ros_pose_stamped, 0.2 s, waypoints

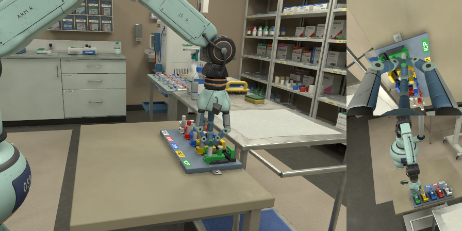R 576 -50 82, -1 0 -100, -67 75 0, 9, tips 0 -13 147, 10 6 146, -10 6 147. Base. Camera 262 -757 374, 26 92 -28, 96 -26 4
pose: {position: {x: 0.5759, y: -0.0496, z: 0.0825}, orientation: {x: 0.357, y: -0.934, z: -0.002, w: 0.003}}
gripper: {position: 0.0085}
thumb: {thumb_x: 0.0000, thumb_y: -0.0133, thumb_z: 0.1465}
index: {index_x: 0.0097, index_y: 0.0059, index_z: 0.1463}
middle: {middle_x: -0.0105, middle_y: 0.0061, middle_z: 0.1465}
base: {forward: 0.0000, left: 0.0000, turn_left: 0.000}

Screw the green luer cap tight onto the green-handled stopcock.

pose: {position: {x: 0.5757, y: -0.0496, z: 0.0826}, orientation: {x: 0.357, y: -0.934, z: -0.001, w: 0.003}}
gripper: {position: 0.0000}
thumb: {thumb_x: 0.0000, thumb_y: -0.0030, thumb_z: 0.1415}
index: {index_x: -0.0010, index_y: -0.0009, index_z: 0.1397}
middle: {middle_x: 0.0016, middle_y: -0.0008, middle_z: 0.1396}
base: {forward: 0.0001, left: 0.0000, turn_left: 0.000}
